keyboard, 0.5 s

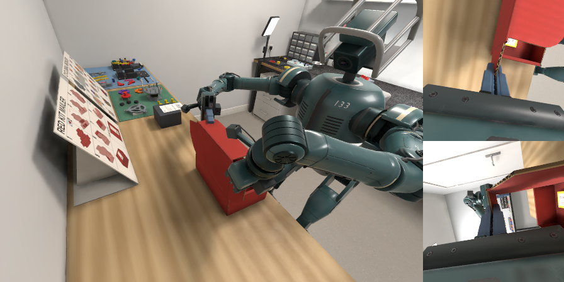R 14 319 537, 11 -1 -99, -2 100 -2, 2. L 89 366 317, -16 93 33, 88 -2 47, 2. Base. Camera 535, 3 59 81, 100 -5 0

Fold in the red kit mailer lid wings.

R> a3 f13 k10 j18 x2 L> x2
